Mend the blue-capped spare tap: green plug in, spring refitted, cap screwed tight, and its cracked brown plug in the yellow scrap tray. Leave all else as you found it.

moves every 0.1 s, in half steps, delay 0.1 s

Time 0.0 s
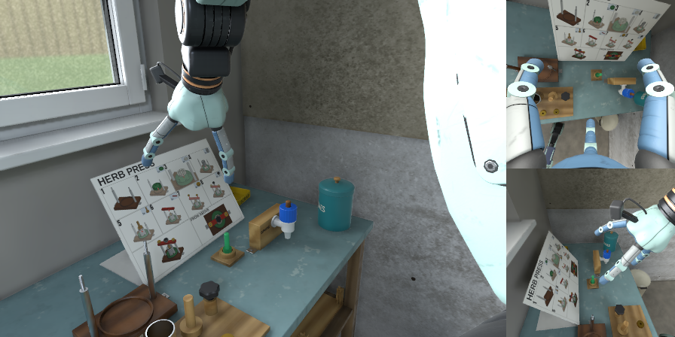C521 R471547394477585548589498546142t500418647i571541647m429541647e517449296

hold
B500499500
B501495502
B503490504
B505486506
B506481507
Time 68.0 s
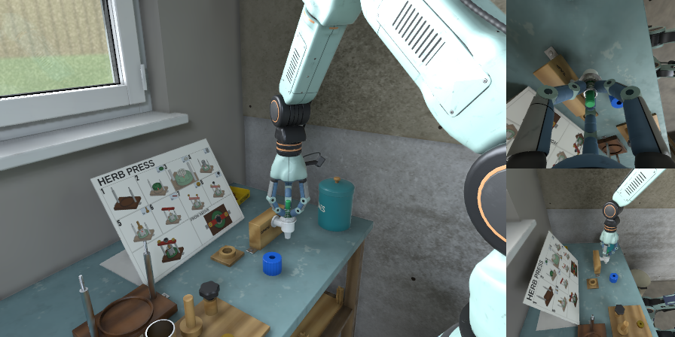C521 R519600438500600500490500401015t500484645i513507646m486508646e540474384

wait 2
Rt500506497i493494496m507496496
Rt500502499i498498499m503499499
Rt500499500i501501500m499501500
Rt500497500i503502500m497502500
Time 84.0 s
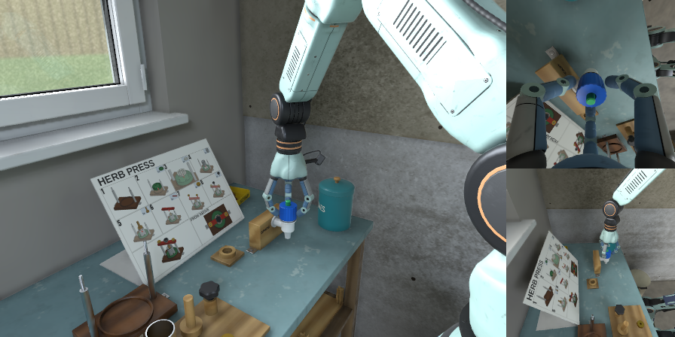C521 R519599439500600500499500400050t500467646i528517646m471516646e540473383

R500500500500494500500
hold
Rt500502500i498498500m502499500
Rt500506500i496497500m504498500
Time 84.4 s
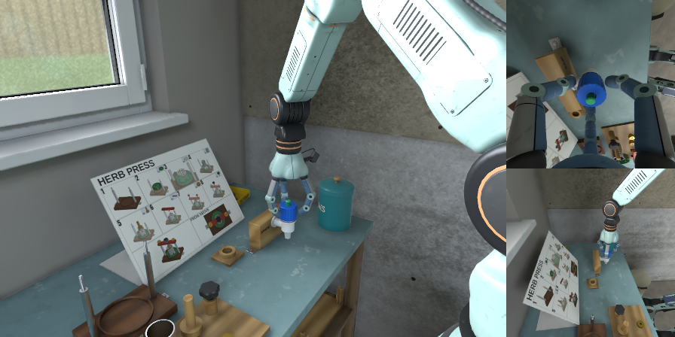C521 R519599439500600500513500401050t500467646i528517646m471516646e540473383

Rt500506499i492495498m508496498
Rt500504500i496498500m504498500
Rt500503501i501501501m503498501
Rt500505499i493496498m507496498
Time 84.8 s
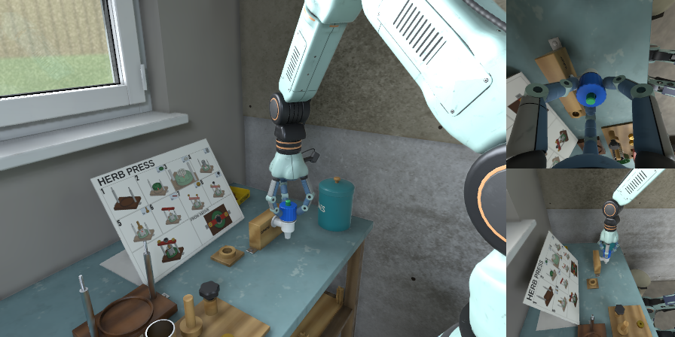C521 R519599439500600500513500401041t500472646i525515647m475514646e540473383

Rt500512495i483490492m516491492
Rt500516493i477487489m521488489
R500500500500504500500t500512495i482489492m516491492
R500500500500538500500t500514494i480488490m518490491
R500500500500580500500t500516493i478487489m520488489
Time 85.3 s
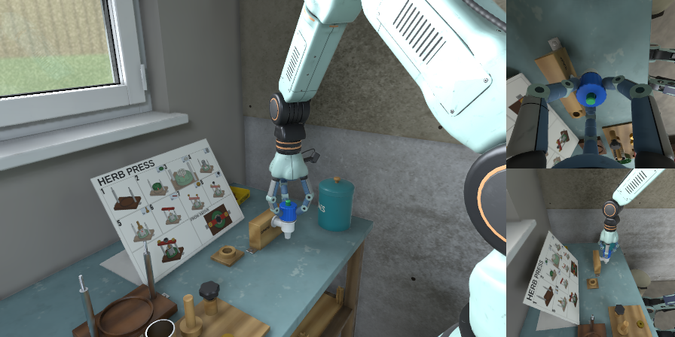C521 R519599439500600500508500400037t500474646i524514646m477513646e540473383

R500500500500604500500t500517493i477487488m521487489
R500500500501612498500
R500500500501614498500m521488489
R500500500500610500500
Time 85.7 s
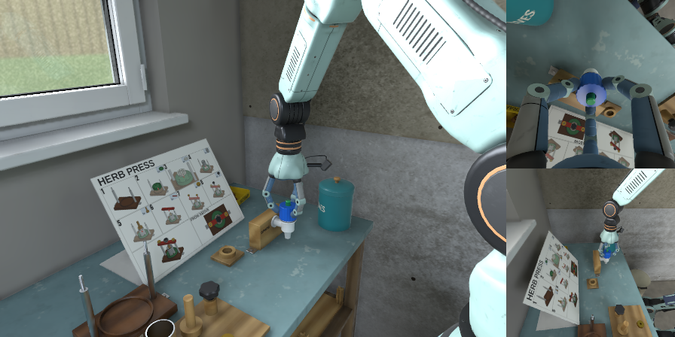C521 R519599439500600500437500423037t500474646i524514646m477513645e540473383

R500500500500612500500
R500500500500612500500
R498500499500610500500
R498500499500612500500
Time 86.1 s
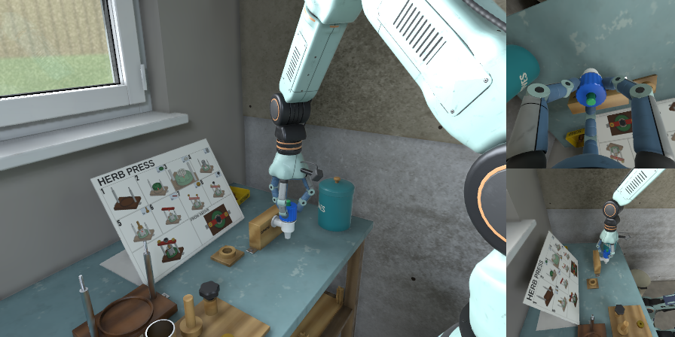C521 R519599439500600500400500495037t500473646i524513646m478513645e540473383

R497500501500612500500
R497500501501610498500
R497500501501612498500
R497500501500612500500
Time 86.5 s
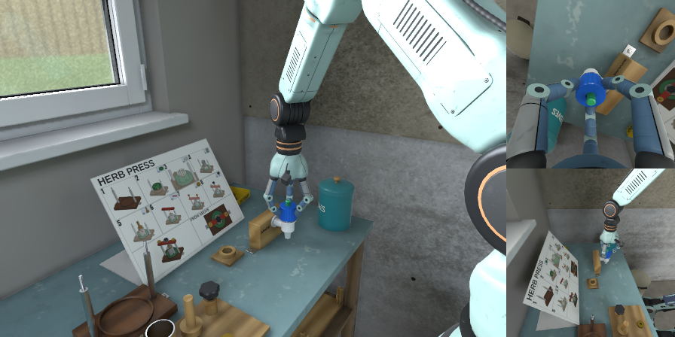C521 R519599439500600500429500571037t500473646i523513645m477512645e540473383

R499500502500612500500
R497500501500612500500
R497500501500610500500
R499500502501610498500
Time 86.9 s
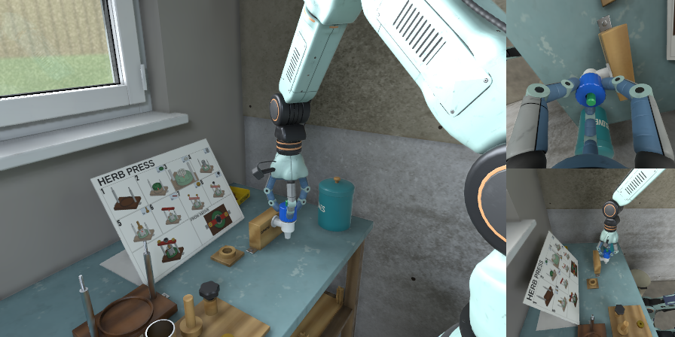C521 R519599438500600500506500600037t500473646i523513645m477513645e540473384

R499500502501610498500
R497500501503612499500
R499500502503612499500t500518492i479487489
R499500502500612500500
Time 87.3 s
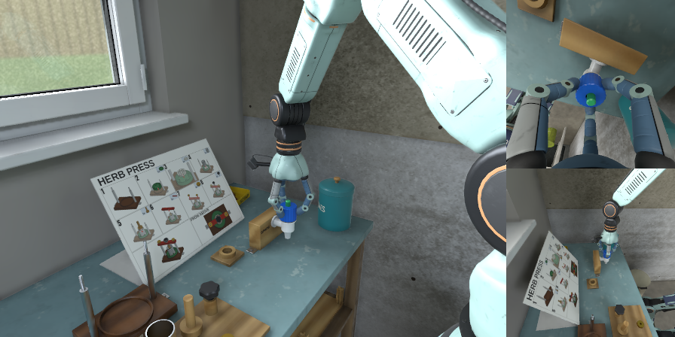C521 R519600438500600500577500563037t500473646i523514645m477513645e540473383

R499500502500612500500
R499500502501612498500
R499500502501610498500
R499500502500612500500
